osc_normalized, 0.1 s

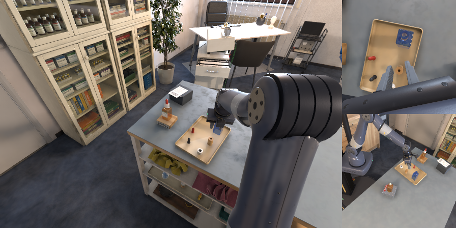R 576 -19 116, 31 -3 -95, -8 -100 0, 30. Base. Camera 25 159 666, 75 5 -66, 7 -100 0

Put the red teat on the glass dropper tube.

[0.065, 0.119, -0.031, 0.002, 0.004, 0.068, 0.46, 0.000, 0.000, 0.000]
